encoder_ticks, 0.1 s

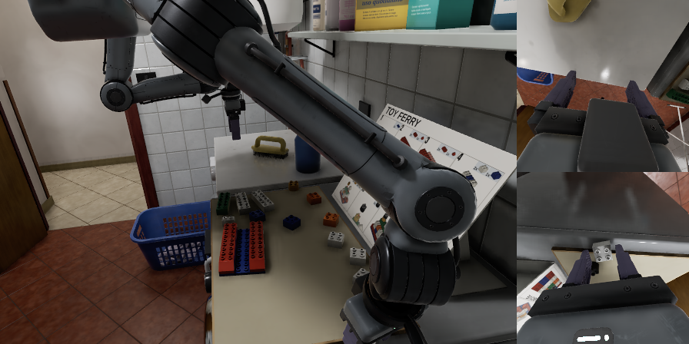R joints 48 51 -90 31 -56 34 -30, 398 -556 37, 1 36 -93, -98 -20 -9, 45. L joints -24 0 2 124 2 -100 -4, 294 260 137, 0 0 -100, 0 -100 0, 94. Torso joints 642. Base. Camera 205 -878 474, 13 91 -40, 98 -17 -7
2597,2627,1025,2396,1410,2434,1703,45,1779,2044,2069,3458,2075,906,2001,94,642,0,0,2048

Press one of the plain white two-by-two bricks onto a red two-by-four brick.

2591,2601,1007,2361,1427,2452,1707,45,1779,2044,2069,3458,2075,906,2001,94,642,0,0,2048
